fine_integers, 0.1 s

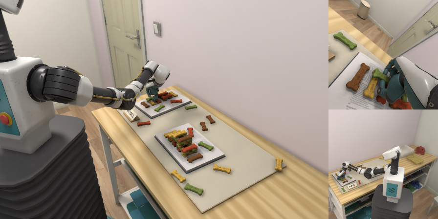R 654 -237 31, 0 -1 -100, 63 77 0, 7, tips 17 31 106, 18 62 107, 6 45 65, -10 42 58, -22 41 52. Base. Camera -569 -729 734, 81 28 -51, 30 -95 -5
65427,-23681,3084,10529,29572,-79,711,1746,3139,10607,1821,6237,10736,625,4463,6453,-1031,4168,5755,-2161,4090,5226,0,0,0

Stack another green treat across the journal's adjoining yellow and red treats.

65385,-23666,3183,10399,29616,65,755,1746,3039,10607,1821,6337,10736,626,4413,6490,-1049,4188,5732,-2109,4047,5249,3,0,1
